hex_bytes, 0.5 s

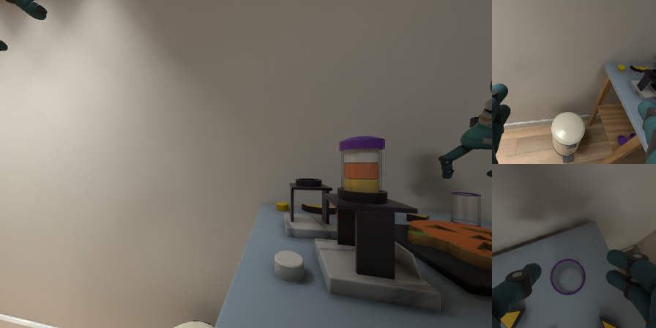R 599 27 436, 29 80 52, 88 0 -48, 66, tips 0 -42 146, 12 41 147, -12 41 147. L -334 -190 226, 35 48 80, 93 -5 -37, 126, tips 0 75 145, 12 -74 147, -12 -74 147. Base. Head -1 0. Camera 960, 0 0 100, 100 0 0

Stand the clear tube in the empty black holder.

60C78CA5B7EB80A7F28CD80081B7F98007DD8008007DD800800800800800800800000800800800800800800800800800800800800800800
